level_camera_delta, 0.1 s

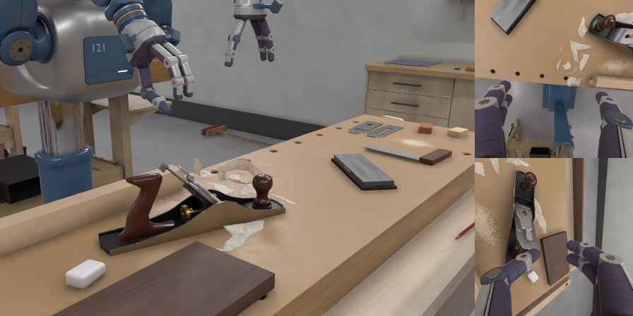R -110 157 833, 48 79 -38, 57 -61 -55, 41, tips 0 -31 145, 12 27 146, -12 27 146. L 29 122 1167, 0 100 0, -63 0 -78, 126, tips 0 75 145, 12 -74 147, -12 -74 147. Camera 1337, 0 30 95, 100 -1 0

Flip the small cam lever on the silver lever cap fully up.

R517500498503519479489t500500501i500503501m500503501 L500500500
